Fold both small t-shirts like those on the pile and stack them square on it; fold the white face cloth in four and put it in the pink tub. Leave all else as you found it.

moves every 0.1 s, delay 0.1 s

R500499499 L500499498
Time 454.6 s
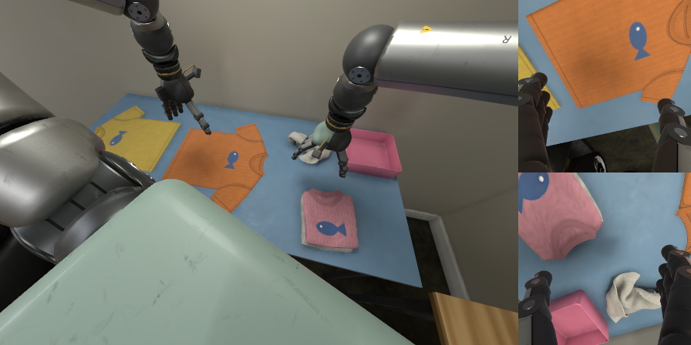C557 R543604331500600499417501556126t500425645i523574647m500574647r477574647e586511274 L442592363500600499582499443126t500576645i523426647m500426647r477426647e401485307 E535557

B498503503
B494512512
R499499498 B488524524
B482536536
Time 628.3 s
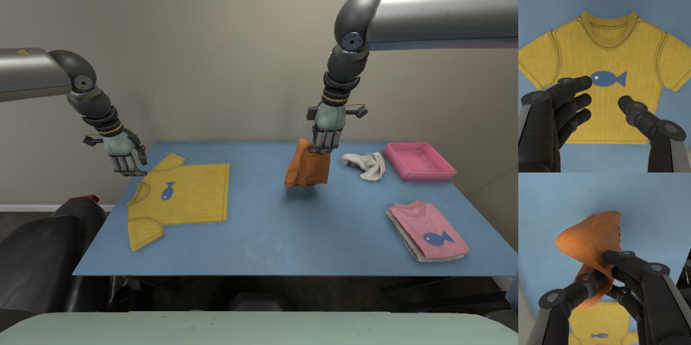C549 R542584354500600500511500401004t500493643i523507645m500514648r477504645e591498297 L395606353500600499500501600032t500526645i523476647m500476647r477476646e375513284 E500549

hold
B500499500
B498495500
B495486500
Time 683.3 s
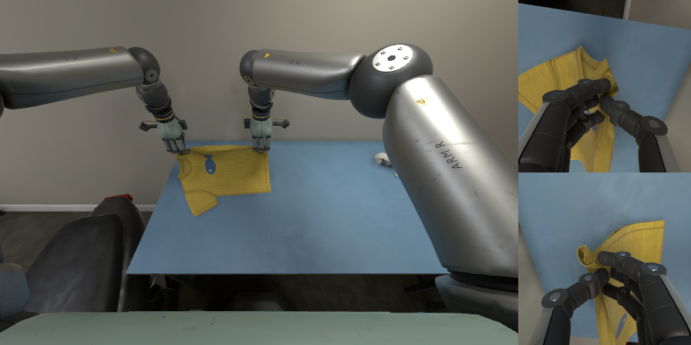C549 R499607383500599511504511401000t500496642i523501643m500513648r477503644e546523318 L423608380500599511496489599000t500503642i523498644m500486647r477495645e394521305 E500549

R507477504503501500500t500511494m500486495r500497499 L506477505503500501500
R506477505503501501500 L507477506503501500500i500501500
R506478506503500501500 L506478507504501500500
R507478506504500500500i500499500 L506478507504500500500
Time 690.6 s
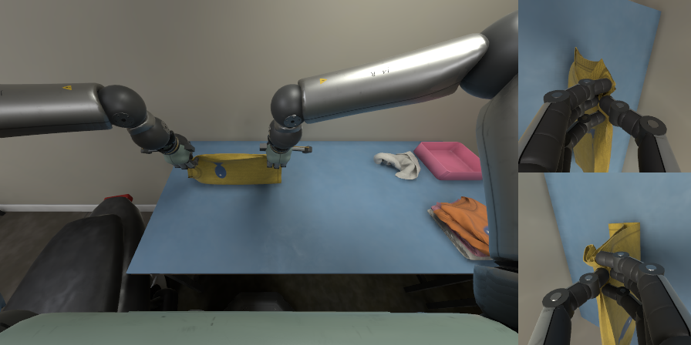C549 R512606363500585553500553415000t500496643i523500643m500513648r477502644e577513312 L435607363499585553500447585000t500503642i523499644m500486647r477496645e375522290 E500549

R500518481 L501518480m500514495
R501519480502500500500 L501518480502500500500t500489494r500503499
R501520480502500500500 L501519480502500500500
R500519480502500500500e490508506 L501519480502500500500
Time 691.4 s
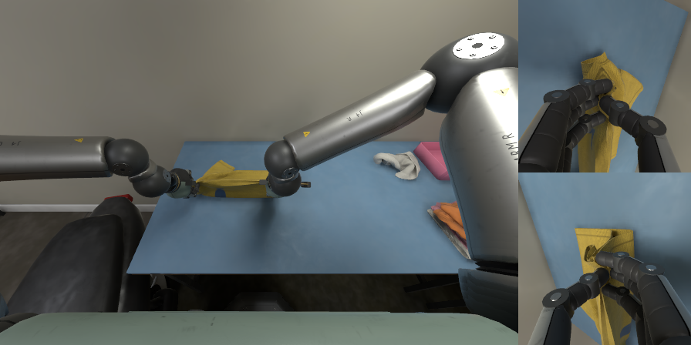C549 R511624347500582558500558418000t500496643i523500643m500513648r477502644e569521317 L435625346500582558500442582000t500503642i523499643m500487648r477497644e370534287 E500549

R501516482502500500500 L501516482502500500500e493522496
R501515483502500500500 L501515483502500500500e494520496
R500513484 L501513484502500500500e496514496
R501512485502500500500e479505502 L501511485502500500500
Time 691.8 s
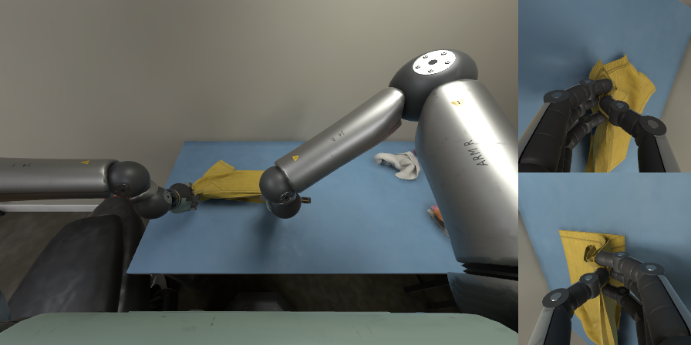C549 R512631339499580560500560420000t500496643i523500643m500513648r477502644e562526320 L436632339500580560500440580000t500503642i523499643m500487648r477497644e367542286 E500549

R501510485e472497499 L501510486
R500509486e477499499 L501509486
R501508487 L500508487
R501508487 L501507488e496511493
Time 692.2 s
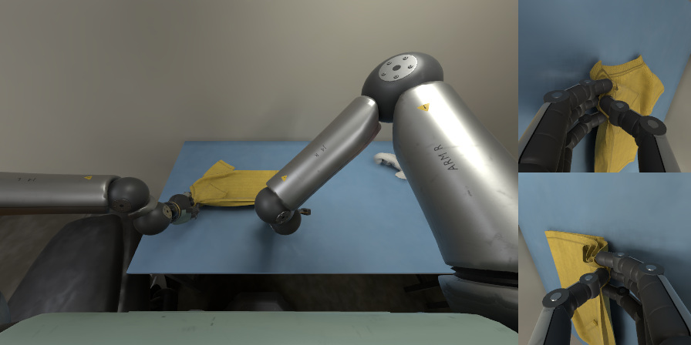C549 R512636333499578562500562422000t500496643i523500643m500513648r477502644e551526320 L436637333500579562500438579000t500503642i523499643m500487648r477497644e366546284 E500549

R501506489e487504500 L502506490e495513493
R501504492e488499498 L501504492e496509493
Re493498499 Le498505496
hold
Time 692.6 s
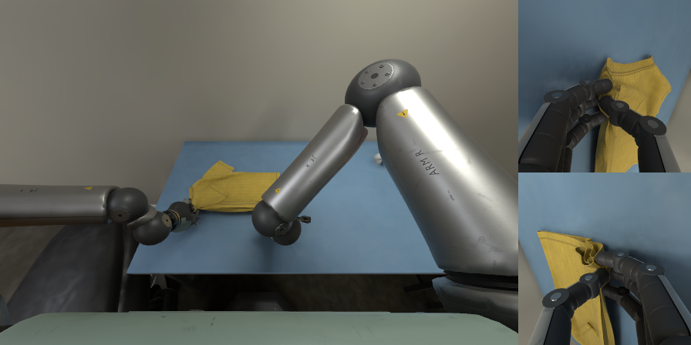C549 R512639329499579562500562421000t500496643i523500643m500513648r477502644e545528320 L435640329500579562500438579000t500503642i523499643m500487648r477497644e364550281 E500549

R501500499
hold
hold
hold
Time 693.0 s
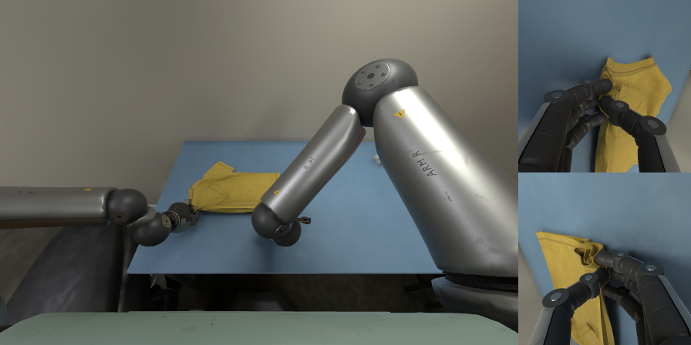C549 R512640329499579562500562421000t500496643i523500643m500513648r477502644e545528320 L435640329500579562500438579000t500503642i523499643m500487648r477497644e364551281 E500549

R500499500
R500499501 L501499500
hold
hold
hold
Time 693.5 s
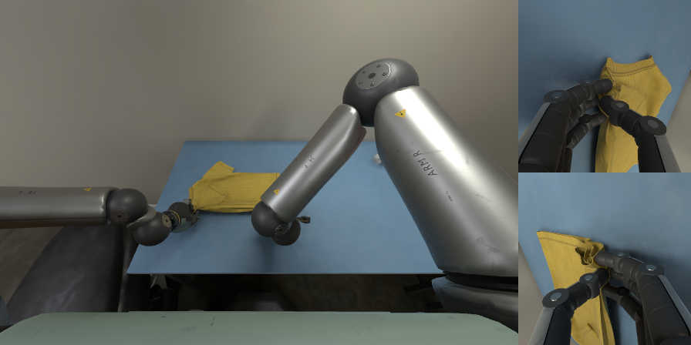C549 R511640329499579562500562421000t500496643i523500643m500513648r477502644e545528320 L435640329500579562500438579000t500503642i523499643m500486648r477497644e364551281 E500549

R501498499499500500500
Rt500509496i500501501m500487496r500499500 L501498499499500500500t500492496i500499501m500513496r500501500
R501498499499500500500t500500499i500507502m500493497r500505501 L501498499498500500500t500501499i500493502m500507497r500496501
R501498498498501500500t500495501i500508503m500495498r500507502 L501498499t500506502i500492503m500505498r500495502
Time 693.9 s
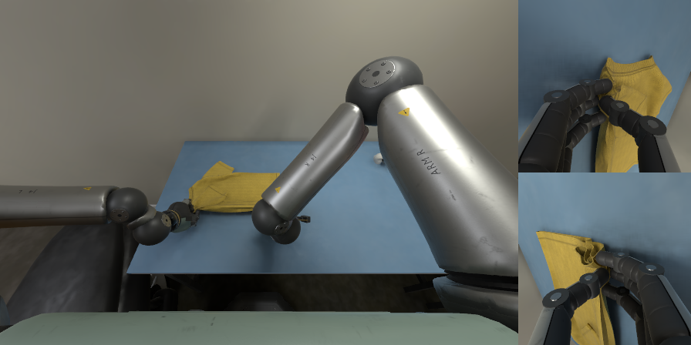C549 R511639329500579561501561421000t500496643i523500643m500513648r477502644e546527320 L435640329500579561500439579000t500503642i523499643m500487648r477497644e364551281 E500549

Rt500489502i500512503m500499499r500510502 L501498499499500500500t500511502i500489503m500500498r500491502
R500498498499500500500t500492503i500505502m500497499r500505502 L502497498498500500500t500509503i500495502m500502499r500495502
R500498498498500500500t500491502i500506501m500502500r500506501 L502497498t500510502i500494501m500497500r500494501
R501498498498500501500t500497501i500502501m500501500r500502501 L501497498499500501500t500504500i500498500m500499500r500498500
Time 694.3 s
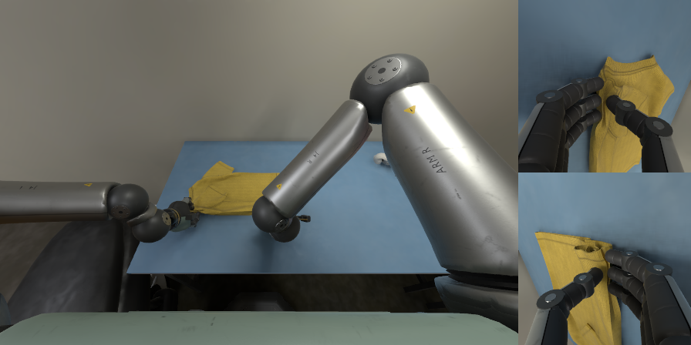C549 R511639329500581559500559419005t500488645i523510646m500511647r477510647e548526320 L436640329500581559500441581006t500512645i523490646m500489646r477489647e365549283 E500549

R501497498498500501500t500495500i500505500m500505500r500505500 L501497498498500501500t500505500i500495500m500496500r500495500
R501497498t500500499i500501500m500501500r500501500 L501497498498500500500t500501500i500498500m500499500r500498500
R501497498499500500500t500497500i500504500m500504500r500504500 L501497498498500500500t500504500i500495500m500496500r500496500
R500497498498500500500t500499500i500501500m500501500r500501500 L501497498t500502500i500498500m500498500r500498500
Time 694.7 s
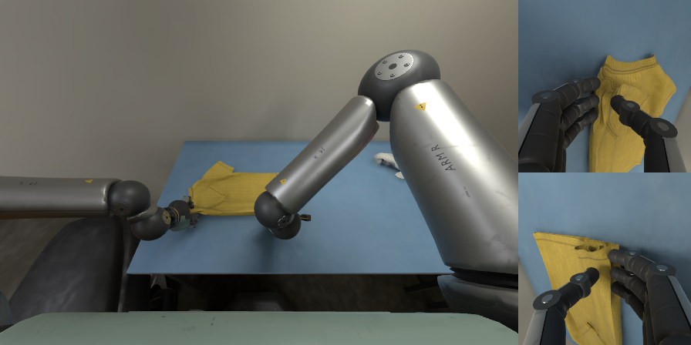C549 R511638328500582557500557418011t500485645i523513647m500514647r477514647e550525320 L435639328500582557500443582013t500516645i523486646m500486646r477485647e366548284 E500549

R500497498498500500500t500496500i500505500m500504500r500504500 L501497498499500500500t500505500i500495500m500495500r500495500
R501496497498500500500t500493500i500507500m500507500r500507500 L501496497498500500500t500507500i500493500m500492500r500493500
R501495496495500500500t500490500i500510500m500510500r500510500 L501495496495500500500t500509500i500491500m500490500r500491500
R501494495492500500500t500491500i500509500m500509500r500509500 L501493495492500500500
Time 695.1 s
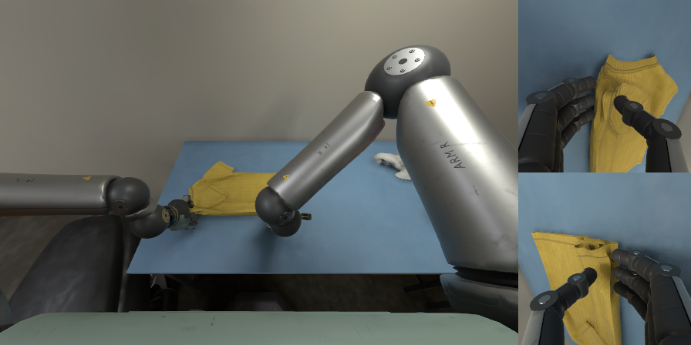C549 R511637327500585553500553415021t500480645i523519647m500519647r477519647e553524319 L436638327500584554500446584024t500522645i523480646m500480646r477480647e367547285 E500549

R501492493491500500500 L502491494491500500500
R501490491491500500500 L501489492491500500500r500498500
R501489491491500500500i500501500m500501500 L501489490491500501500
R500489491491500500500 L501489491491500501500
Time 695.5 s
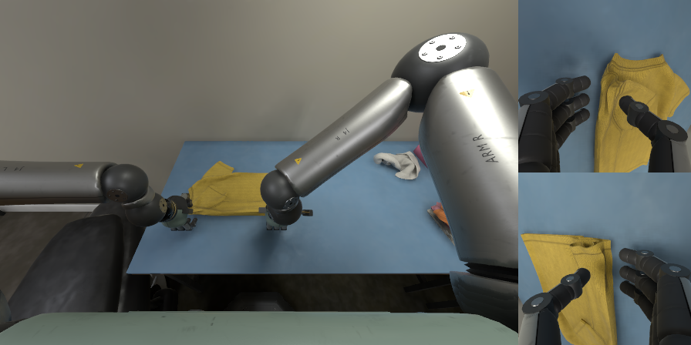C549 R511633324500591542500542409035t500473645i523526647m500526647r477526647e560520318 L436634324500591542500458591036t500527645i523475646m500474647r477474647e367542286 E500549

R500491492491500500500 L501491493491500500500
R501493494492500500500 L500493494491499500500
R501496497495500501500
L501498498498500500500
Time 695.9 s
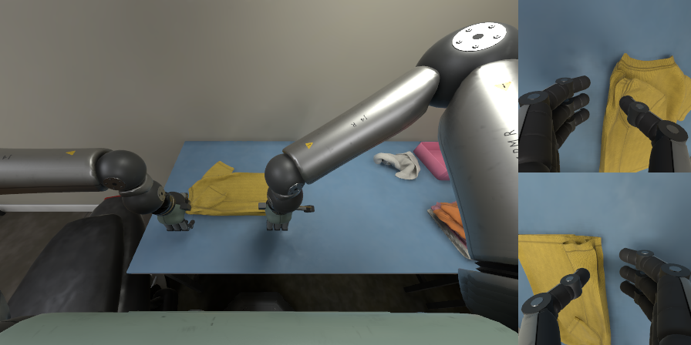C549 R511630321500595530500530405036t500473645i523526647m500526647r477526647e567518317 L436631321500595530500470595036t500527645i523474646m500474647r477474647e368538287 E500549

R501500499499500500500
hold
hold
R501494501498500500500 L501494502498500500500
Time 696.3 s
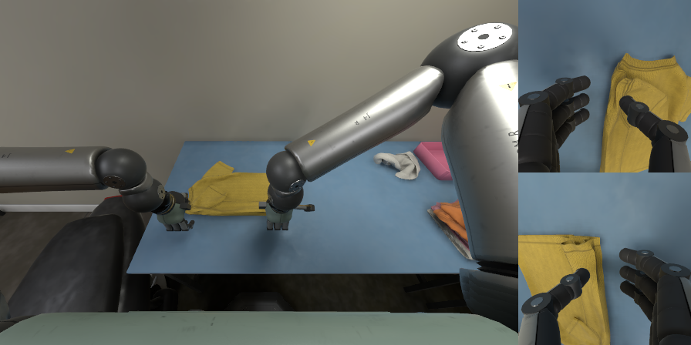C549 R511630321500596529500529404036t500473645i523526647m500526647r477526647e569518316 L436631321500596529500471596036t500527645i523474646m500474647r477474647e369538287 E500549

R501489504495500500500e510492495 L502488505495500500500
R501484508494500501500 L503483507494500500500e506485504
R501481510494500500500 L502480509494500500500e509479504
R500480510494500500500 L502479511494500500500e509479504
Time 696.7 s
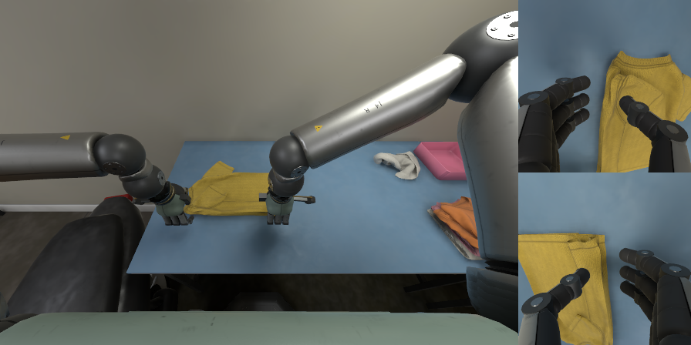C549 R511625324500598522500522402036t500473645i523526647m500526647r477526647e572515315 L436626324500597522500478597036t500527645i523474646m500474647r477474647e370534287 E500549

R500481511494500500500 L502480512493500500500e511481506
R501485513494500500500 L503483513493500500500e513481508
R502490514494500500500 L503487515494500500500e514483509
R502494516496500500500 L503493517496500500500e513489510
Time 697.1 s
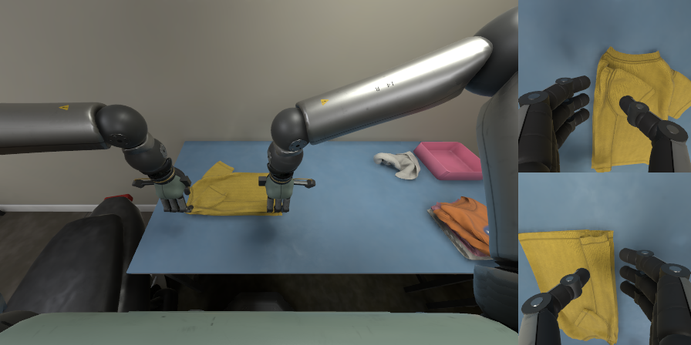C549 R511618329500599513500513401036t500473645i523526647m500526647r477526647e576511312 L437618329500599512500488599036t500527645i523474646m500474647r477474647e374525289 E500549

R501496517498500500500 L504496521498500500500
R500498520499500500500 L505498526
R501499523499500500500 L506498531499500500500
R502499526498500500500 L507498534498500500500
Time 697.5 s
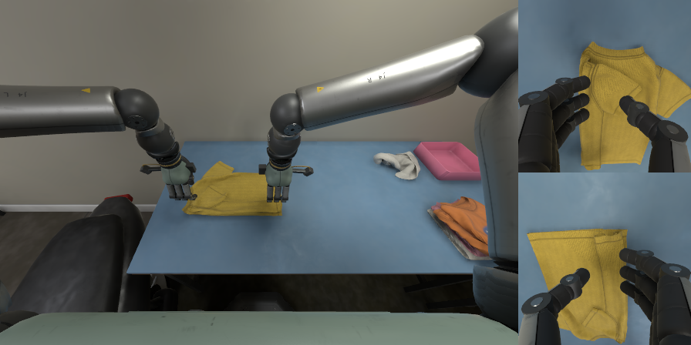C549 R511617338500600509500509400036t500473645i523526647m500526647r477526647e576512313 L438617340500600509500491600036t500527645i523474646m500474647r477474647e379522294 E500549

R502499527 L508498537
R502499528499500500500 L509498540499500501500e529497522
R501498529499500500500 L509498542499500501500e533498523
R501498530499500501500 L509498542499500500500e534501522
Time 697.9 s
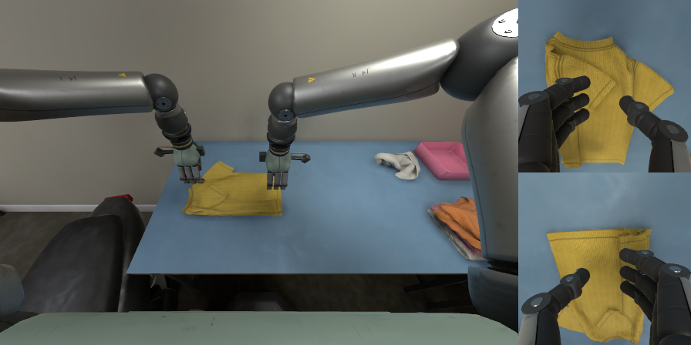C549 R511617350500600506500506400036t500473645i523526647m500526647r477526647e573514314 L442617357500600506500494600036t500527645i523474646m500474647r477474647e390521303 E500549

R501499529499500501500 L508498541499500500500
R501498528499500500500 L508498540499500500500
R501498526498500500500 L508498538499500500500
R501499523 L508498534499500500500
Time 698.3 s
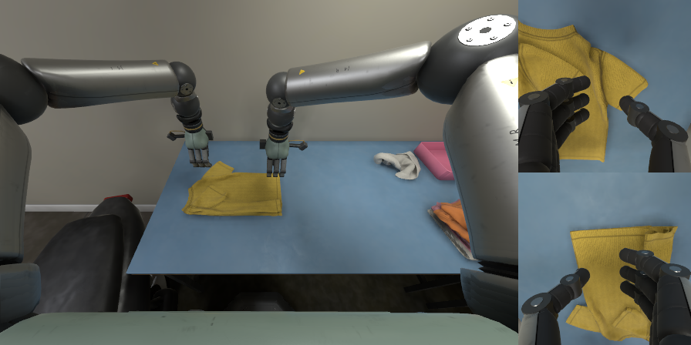C549 R511616363500600503500503400036t500473645i523526647m500526647r477526647e567516315 L445616375500600503500497600036t500527645i523474646m500474647r477474647e404522311 E500549

R501499520499500500500 L507498529499500500500
R502499516499500500500 L505498523499500500500
R501499511499500500500 L503498517
R500499505 L502498509
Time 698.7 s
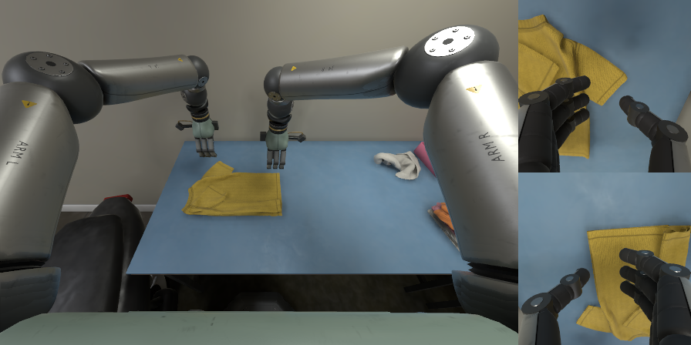C549 R512616371500600500500500400036t500473645i523526647m500526647r477526647e561518317 L448616387500600500501500600036t500527645i523474646m500474647r477474647e420525318 E500549

L501499501
L500499498500499500500
R500498499
hold
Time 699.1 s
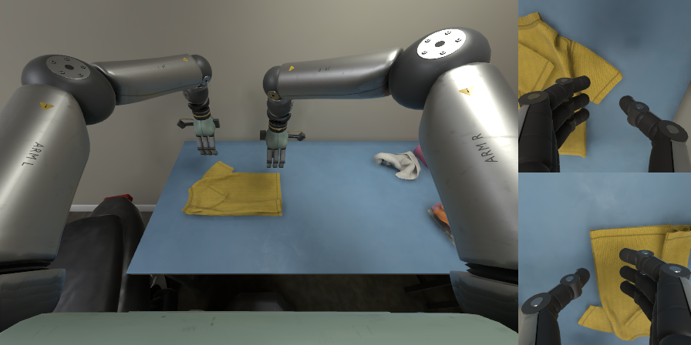C549 R512616372500600500500500400036t500473645i523526647m500526647r477526647e559519317 L448616389500600500500500600036t500527645i523474646m500474647r477474647e425527319 E500549

hold
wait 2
L499499497
hold
hold
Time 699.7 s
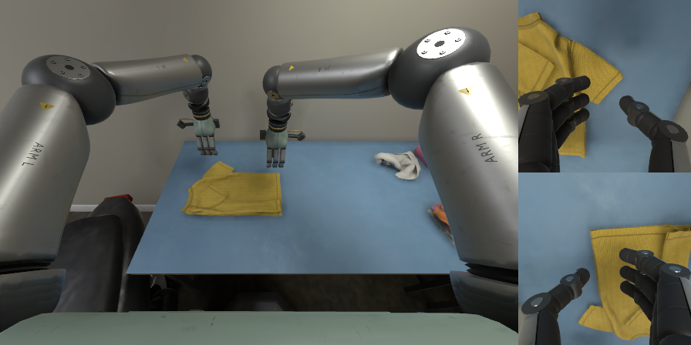C549 R511616373500600500500500400036t500473645i523526647m500526647r477526647e559519317 L448616389500600500500500600036t500527645i523474646m500474647r477474647e424527319 E500549

hold
R501503499r500499500 L501503500m500501500
R501507500499500500500i500499500m500499500 L502507501
R501510500 L503510503499500501500
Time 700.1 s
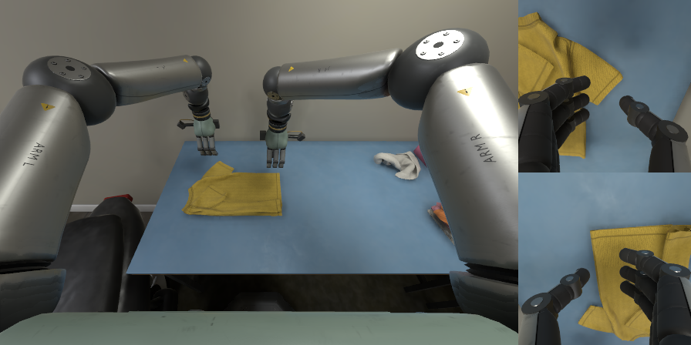C549 R512617373500600500500500400036t500473645i523526647m500526647r477526647e559519317 L448617389500600500500500600036t500527645i523474646m500474647r477474647e424527319 E500549

R501512500499500500500t500501500 L503513504
R502515501 L504515504499500500500t500499500r500501500
R501516501499500500500r500499500 L503516504i500501500m500501500
R501517500 L503517504
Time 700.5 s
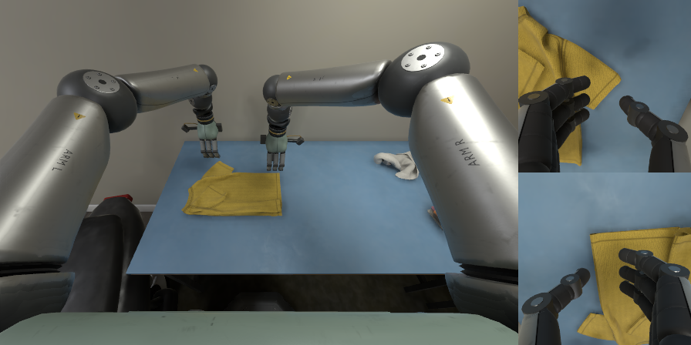C549 R512623374500600499500499400034t500473645i523525647m500525647r477525647e557523319 L449623392500600498500502600035t500527645i523474646m500475647r477474647e430532321 E500549

R501517501t500501500m500499500 L503517505500501500500t500499500r500501500
R501516501500500500500i500499500 L503517504499501500500
R501516500499500500500r500499500 L503517502499500500500t500499500i500501500m500501500r500501500
R501515500 L502515501
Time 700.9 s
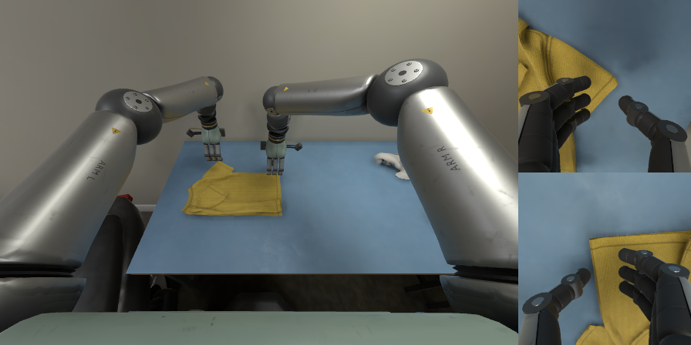C549 R512631374500600497500497400033t500474645i523525647m500525647r477525647e556528320 L450631394500600497501503600033t500526645i523475646m500475646r477475647e438540322 E500549

R501513499 L501513500
R501510499500500500500 L500511498500500500500
R501510498 L500510497
R500509499 L500509497
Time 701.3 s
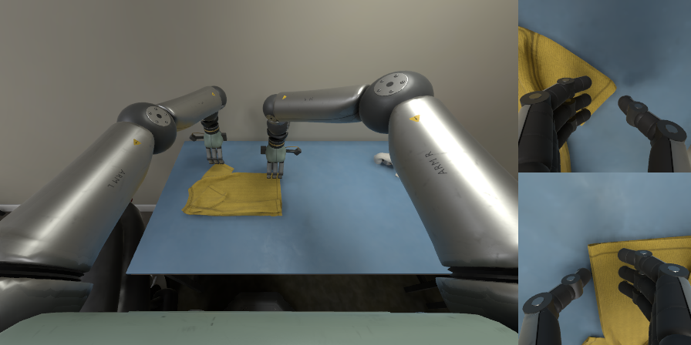C549 R512637375500600496500496400033t500474645i523524647m500524647r477524647e555533321 L451638395500600496500504600032t500526645i523476646m500476646r477476647e443546322 E500549

R500509499 L500508497
R500507498 L500507497
R501505499 L500505497
R501502499 L500502497
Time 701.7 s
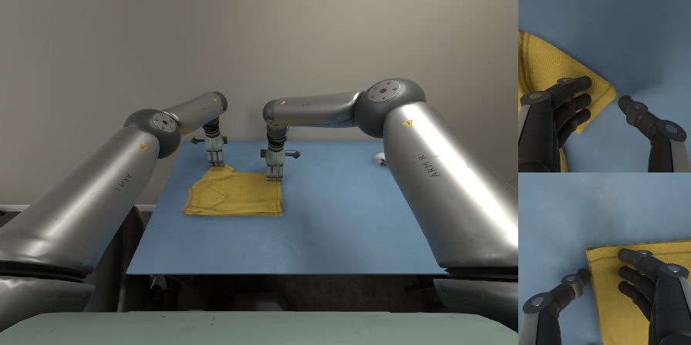C549 R512640374500600496500496400033t500474645i523524647m500524647r477524647e554535321 L451641395500600496501504600032t500526645i523476646m500476646r477476647e444550322 E500549

hold
hold
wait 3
L499498495
hold
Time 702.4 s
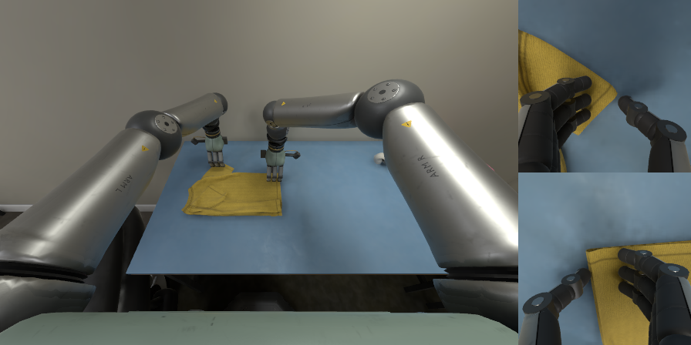C549 R512641375500600496500496400033t500474645i523524647m500524647r477524647e554536321 L451642396500600496500504600032t500526645i523476646m500476646r477476647e444550322 E500549

hold
hold
hold
R500500499 L500500496
R500501499 L500501496
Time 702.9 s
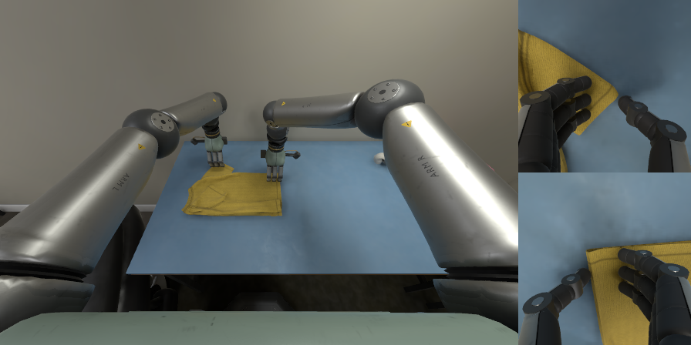C549 R512641375500600496500496400033t500474645i523524647m500524647r477524647e554536321 L451642395500600497500503600032t500526645i523476646m500476646r477476647e443550322 E500549

R500502498 L500502497
R500502498 L500502497
R501502498 L500502496
R501502498 L500502496
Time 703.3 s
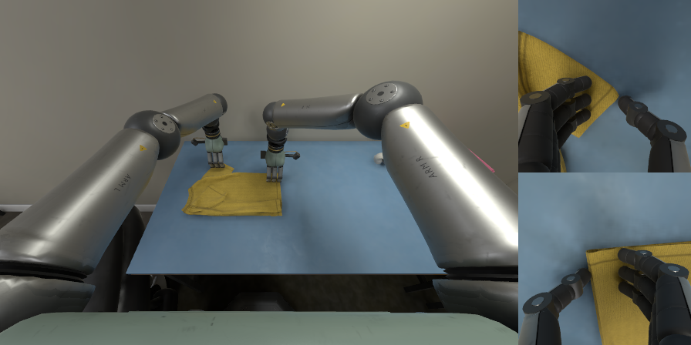C549 R512642375500600496500496400032t500474645i523524647m500524647r477524647e554537321 L451643395500600497500503600032t500526645i523476646m500476646r477476647e443550322 E500549

R500502498 L500502497
R500503499 L500502497
hold
hold
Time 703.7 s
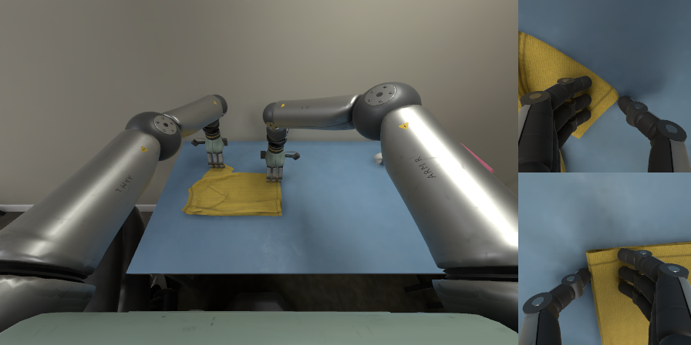C549 R512642375500600497500497400032t500474645i523524647m500524647r477524647e554537322 L451643395500600497500503600032t500526645i523476646m500476646r477476646e444551323 E500549

hold
L500503497m500499500
R501502498t500502500i500498500m500498500r500498500 Lt500498500i500501500m500501500r500501500
Ri500499500m500499500r500499500 L500502497t500499500i500500501m500500501r500501500
R500502499t500507498i500497499m500496499r500496499 Lt500496499i500502500m500502500r500502500
Rt500512496i500494498m500494498r500494498 Lt500491498i500504499m500504499r500505499
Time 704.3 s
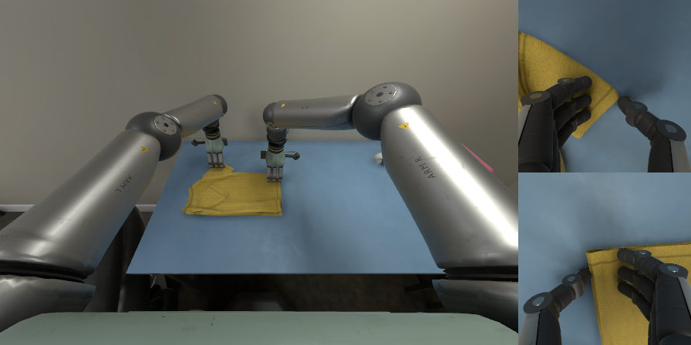C549 R512642375500600497500497400030t500475645i523523646m500523647r477523647e554537322 L451643396500600497500503600031t500525645i523476647m500477647r477477646e444551323 E500549

Rt500513496i500493498m500493498r500493498 Lt500487496i500507498m500507498r500507498
Rr500494499 Lt500488496r500507498
Rt500505499i500497500m500496500 Li500505499m500505499r500505499
Rt500500501i500499501m500498501 Lt500498500i500502500m500502500r500502500
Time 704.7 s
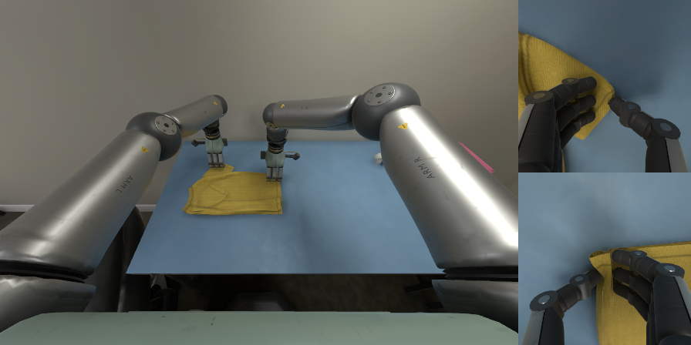C549 R512643375500600496500496400012t500487641i523517644m500517645r477516645e553537322 L451644395500600496500504600013t500514641i523482645m500483645r477483645e444551323 E500549

R501501499t500498502m500500501r500500501 L500501497t500502502m500501501r500500501
R501502499t500496502 Lt500504502i500499501m500500501
Rm500501501 Lt500504502m500499501
Rt500497501i500501501r500501501 L500502498r500499501
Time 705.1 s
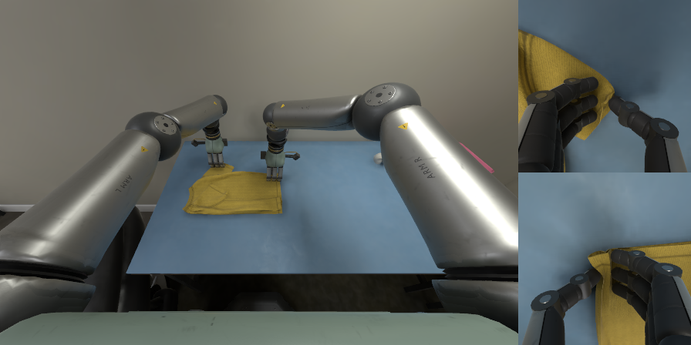C549 R512643375500600496500496400012t500486643i523516645m500516645r477515645e554537322 L451644395500600496500504600013t500514643i523483645m500484645r477484645e444551323 E500549

Rt500497501 Lt500503501i500499501r500498501
L500503497t500503501m500498501
R500502499t500499501 Lt500501501m500499501r500499501
Rt500501500i500500501r500500501 L500502497t500497500i500501501m500501501r500501501
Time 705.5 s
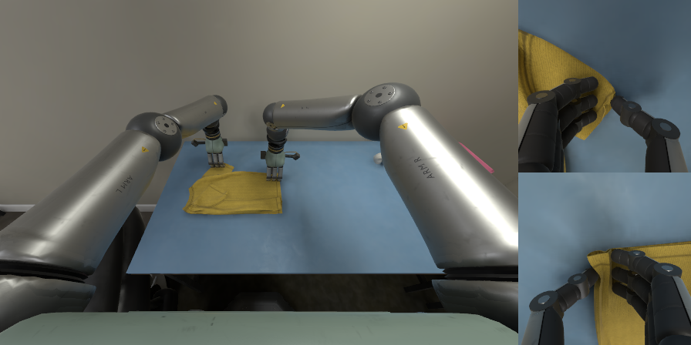C549 R512642375500600496500496400015t500483644i523516645m500516646r477515646e553537322 L451644395500600497500503600015t500517643i523483645m500484645r477484645e444551323 E500549

Rt500503499i500499500m500499500r500499500 Lt500494498i500502500m500502500r500502500
Rt500507497i500497499m500497499r500497499 Lt500490497i500504499m500504499r500504499
Rt500510497i500495499m500495499r500495499 Lt500491497i500505499m500505499r500505499
hold
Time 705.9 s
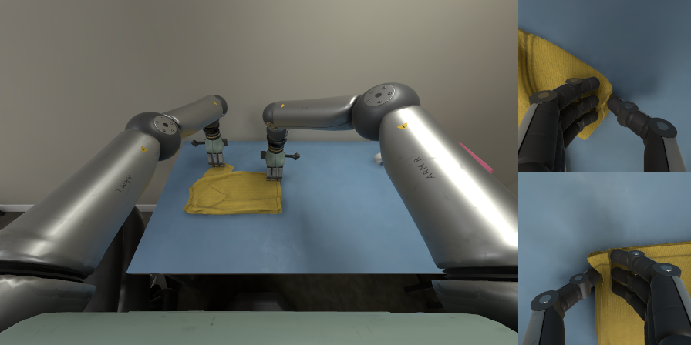C549 R512643375500600496500496400010t500486643i523515645m500515645r477514645e553537322 L451644395500600496500504600007t500511642i523486645m500486645r477487645e443551323 E500549

R501501499t500506498m500496499r500496499 Lt500495499i500504500m500504500r500504500
Rt500505499i500497500m500497500r500497500 Lt500496499i500503500m500503500r500503500
R500501499t500504499i500497500m500496500r500497500 Li500503500m500503500
R500502499 L500502498t500496499i500503500m500504500r500503500
Rt500504498i500497500m500495499r500497499
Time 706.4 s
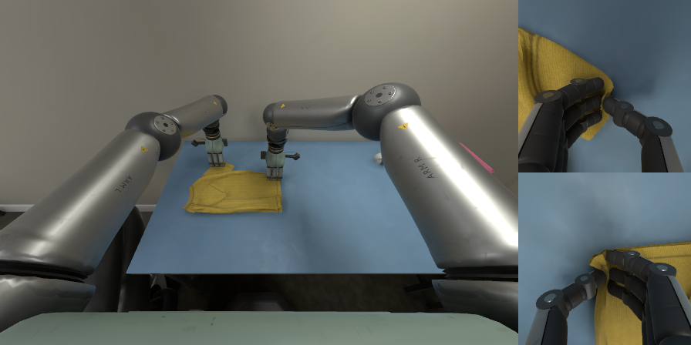C549 R512643375500600496500496400001t500493641i523510644m500512645r477509645e553537322 L451644395500600496500504600000t500507641i523490645m500489645r477491644e443551323 E500549

Rt500505498 Lt500495498m500505499
Li500502500r500502500
hold
Ri500499500m500495499
Rr500498500 Lt500494498i500502500m500506499
R500501499502500500500 L499500496502500500500r500501500
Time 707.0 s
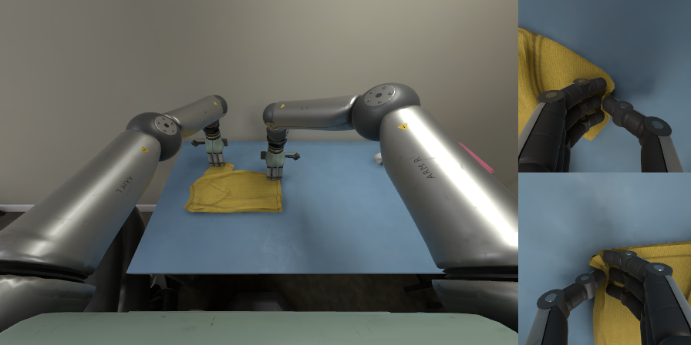C549 R512643375500600496500496400001t500493642i523508644m500511645r477507644e553537322 L451644395500600496500504600000t500507642i523493645m500489645r477494644e444551323 E500549

R500499498503500499500t500505498 L499494495503500500500
R500497498504500499500i500499500m500494499 L499487494504500500500i500502499r500502499
R500495497505500500500 L500480494505500500500t500493497m500507498
R501493496505500501500t500505498 L500477492504500500500
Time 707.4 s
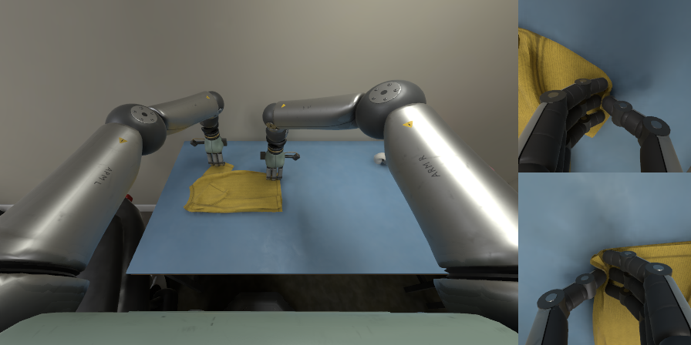C549 R512642374501600500500500400001t500493642i523507644m500512646r477506644e555536321 L451641394500600500500500600000t500506642i523494645m500489646r477495644e435546322 E500549

R501492497504499500500i500499500r500499500 L500477491504500500500r500501500
R501493497504500500500t500506498 L500479491504500500500i500501500m500508497
R500494497504500500500i500499500m500493498 L500481491504500500500
R501495497505500500500i500499500r500499500 L500483490505500500500
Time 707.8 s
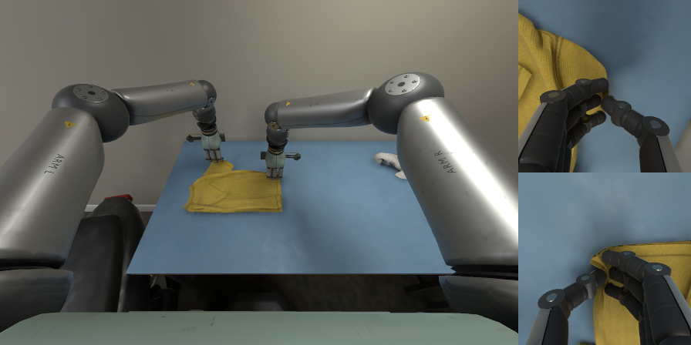C549 R512639374500600506500506400000t500494642i523506644m500512646r477505644e560533321 L450632391500600507500493600000t500505642i523495644m500488647r477496644e422537320 E500549

R500495496507500500500r500498500 L500484487506500500500
R500495494507500500500i500498500 L500483483507500500500
R500495494507500500500t500506498m500492498 L500483480506500500500m500509497
R501495494507500500500t500507497m500492497 L499483478506500500500
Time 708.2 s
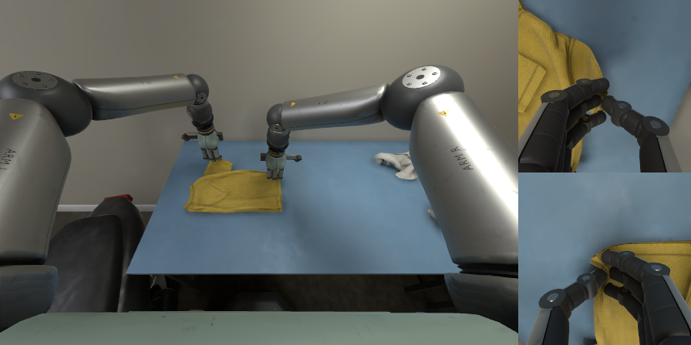C549 R512638372500599516500516401000t500494642i523505644m500512647r477504644e564530320 L450625386500599516500484599000t500505642i523496644m500488647r477496644e410531316 E500549

R501495493507500500500m500491497 L500485477507500500500r500501500
R501496493507500500500i500499500r500498500 L500487476507500500500
R501497493506500500500 L500489476506500500500
R501498493507500500500 L500492476506500500500
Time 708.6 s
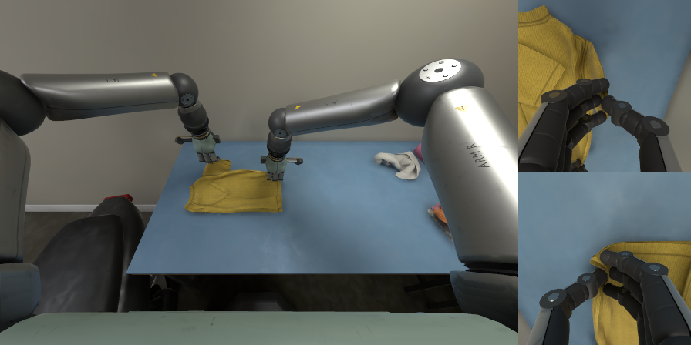C549 R512636370500597526501526403000t500494642i523504644m500512647r477504644e568528319 L450618377499596526500474596000t500505642i523496644m500489647r477497644e399526310 E500549

R501499493507500500500t500508497 L501495477506500500500
R501499493507500500500 L501499478506500500500
R501500493506500500500m500490497 L500502479505500500500
R501501493506500500500i500499499r500499499 L500506479505500500500
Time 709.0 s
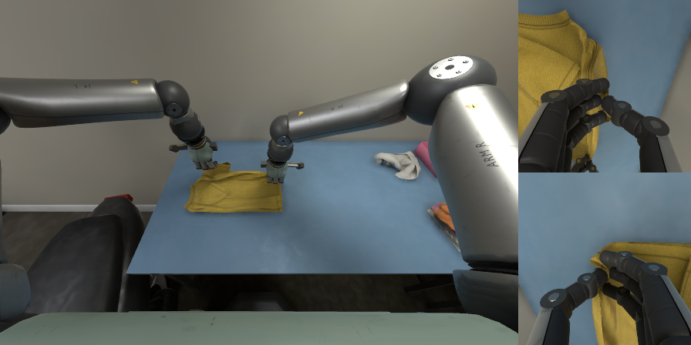C549 R513635368500593536501536407000t500494643i523504645m500512647r477503645e570527319 L450616368500593536500464593000t500505642i523496644m500489647r477497644e391526305 E500549

R501501492506500500500t500508496i500498499 L500509478505500500500
R500501492506500500500 L501511477505500500500
R500501492507500500500i500499500r500499500 L501513477505500500500
R501502492507500500500 L501515477505500500500
